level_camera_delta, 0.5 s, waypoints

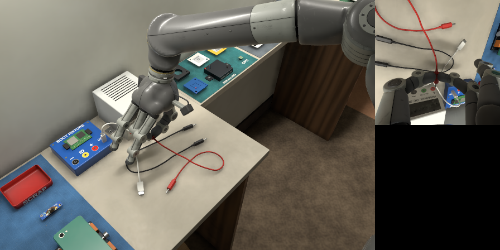R -95 683 584, -19 96 -20, -65 -28 -70, 3, tips 0 -16 158, 30 94 176, 0 10 160, -30 95 176. Camera 754, 0 74 68, 100 0 0

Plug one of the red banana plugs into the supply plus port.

R477526529500501499497t500505497i500500500m500491495r500500500
